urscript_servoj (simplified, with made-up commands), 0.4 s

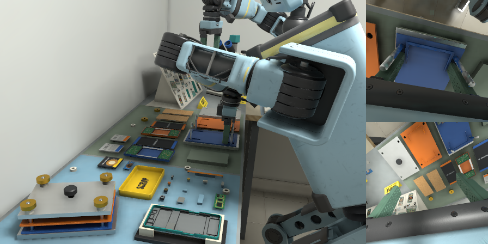R joints 150 42 -92 101 -66 103 -118, 478 -202 1066, 0 0 -100, 0 100 0, 110. L joints 131 -5 -109 108 -90 70 -51, 335 -79 790, 4 1 -100, -30 95 0, 85. Torso joints 337. Base. Camera -13 914 1221, 44 -83 -35, -87 -48 3
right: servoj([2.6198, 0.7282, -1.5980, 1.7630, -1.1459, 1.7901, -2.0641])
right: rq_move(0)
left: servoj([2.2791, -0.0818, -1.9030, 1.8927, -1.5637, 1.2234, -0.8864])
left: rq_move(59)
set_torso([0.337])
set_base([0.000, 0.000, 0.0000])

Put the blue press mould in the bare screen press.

right: servoj([2.6193, 0.7286, -1.5982, 1.7624, -1.1462, 1.7900, -2.0650])
left: servoj([2.2774, -0.0836, -1.9053, 1.8909, -1.5665, 1.2226, -0.8858])
left: rq_move(24)
